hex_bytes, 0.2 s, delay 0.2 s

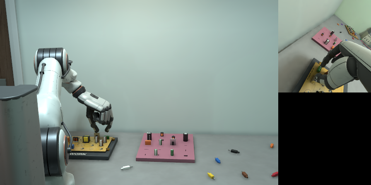R -190 514 1477, 3 100 2, 100 -3 -6, 9, tips 29 44 176, 29 92 178, 8 57 91, -14 53 83, -30 54 77. Base. Camera 593, -1 23 97, 100 3 0

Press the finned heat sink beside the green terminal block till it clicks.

800800800800800800C637FE79D804800800800800800800800800800800800800800800800
